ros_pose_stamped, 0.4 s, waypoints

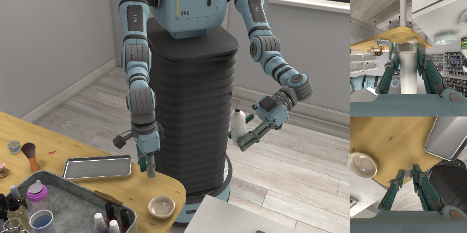R 540 -292 51, 0 4 -100, -99 -11 -1, 22. L 575 -40 131, 20 -87 -45, 98 22 0, 38. Camera 1219 -423 721, -78 24 -58, 29 96 0
right_pose: {position: {x: 0.5401, y: -0.2922, z: 0.0513}, orientation: {x: -0.746, y: 0.666, z: 0.014, w: 0.016}}
right_gripper: {position: 0.0217}
left_pose: {position: {x: 0.5752, y: -0.0403, z: 0.1307}, orientation: {x: 0.531, y: 0.664, z: -0.329, w: 0.411}}
left_gripper: {position: 0.0384}

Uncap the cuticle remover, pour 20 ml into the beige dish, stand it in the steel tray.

right_pose: {position: {x: 0.5397, y: -0.3004, z: 0.0233}, orientation: {x: -0.709, y: 0.705, z: 0.000, w: 0.001}}
right_gripper: {position: 0.0096}
left_pose: {position: {x: 0.5921, y: -0.0872, z: 0.1307}, orientation: {x: 0.467, y: 0.664, z: -0.336, w: 0.478}}
left_gripper: {position: 0.0265}
